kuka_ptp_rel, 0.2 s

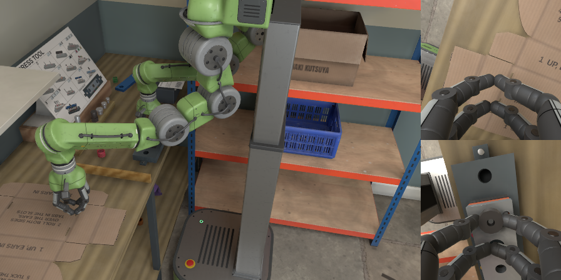R joints -36 -48 84 63 43 -123 87, 332 -14 85, 0 0 -100, 99 -15 0, 21, tips 19 -18 146, 18 19 146, -18 5 142, -18 -5 142. L joints 40 -17 78 47 127 139 -69, 400 467 150, 0 0 -100, 91 41 0, 0, tips 18 10 146, 18 -3 146, -18 -6 146, -18 7 146. Torso joints 765. Base. Camera -97 1131 985, 13 -78 -62, -98 -19 3

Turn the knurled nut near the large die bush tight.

R: PTP_REL {A1 -1.20, A2 -0.68, A3 -0.12, A4 0.80, A5 0.06, A6 -0.14, A7 24.99}
R: GRIP(6.1)
